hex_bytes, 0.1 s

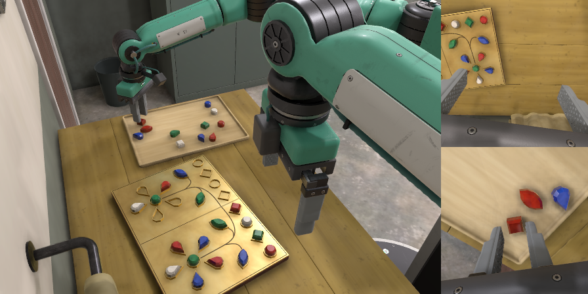R -232 626 874, 0 100 0, -36 0 -93, 27. L 84 350 327, 0 100 0, 23 0 -97, 110. Camera 1465, 0 65 76, 100 0 0

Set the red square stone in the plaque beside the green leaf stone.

7FF80382D800800800C0C800800800800800800000
